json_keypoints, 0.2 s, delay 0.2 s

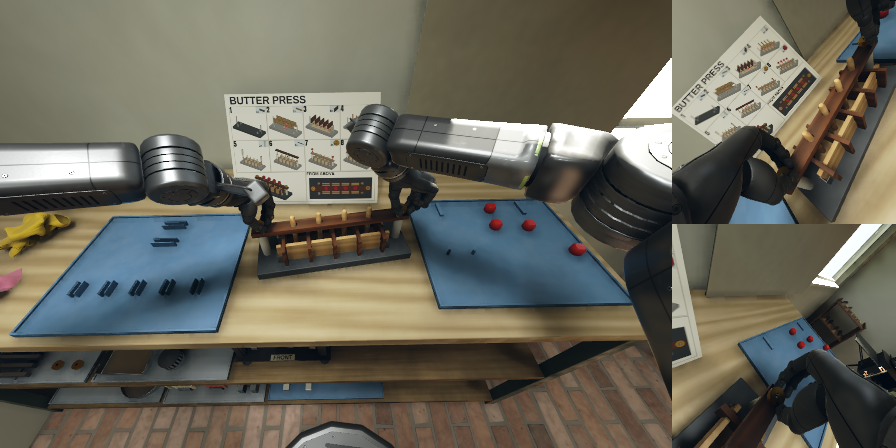R 580 -97 121, 0 0 -100, 47 -88 0, 12, tips 8 31 123, 24 61 125, 6 57 123, -10 42 56, -22 41 51. L 502 206 123, 0 1 -100, -98 21 0, 7, tips 23 -38 122, 23 -56 123, 7 -64 125, -10 -42 56, -22 -42 51. Base. Head 6 37. Camera 154 8 497, 69 8 -72, 10 -99 -2
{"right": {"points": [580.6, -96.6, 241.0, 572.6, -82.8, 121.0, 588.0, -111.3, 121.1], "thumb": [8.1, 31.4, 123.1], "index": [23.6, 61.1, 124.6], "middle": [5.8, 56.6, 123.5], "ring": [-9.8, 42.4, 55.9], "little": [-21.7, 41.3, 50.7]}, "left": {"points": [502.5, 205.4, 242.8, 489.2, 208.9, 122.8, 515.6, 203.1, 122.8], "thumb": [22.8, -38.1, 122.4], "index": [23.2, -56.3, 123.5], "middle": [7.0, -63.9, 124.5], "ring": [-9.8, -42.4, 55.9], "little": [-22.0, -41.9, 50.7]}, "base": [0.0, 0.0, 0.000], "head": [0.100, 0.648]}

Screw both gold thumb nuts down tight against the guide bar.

{"right": {"points": [583.5, -93.4, 241.8, 581.4, -84.2, 121.8, 584.1, -104.0, 121.9], "thumb": [16.1, 43.7, 120.8], "index": [22.7, 54.6, 123.5], "middle": [5.8, 54.2, 123.0], "ring": [-10.1, 42.2, 55.9], "little": [-21.2, 41.0, 50.8]}, "left": {"points": [504.8, 214.2, 242.2, 496.2, 218.8, 122.2, 513.1, 208.1, 122.2], "thumb": [16.6, -42.6, 120.8], "index": [23.1, -54.0, 123.4], "middle": [5.5, -58.2, 122.8], "ring": [-10.0, -42.8, 55.9], "little": [-21.5, -41.5, 51.0]}, "base": [-0.1, 0.2, 0.001]}
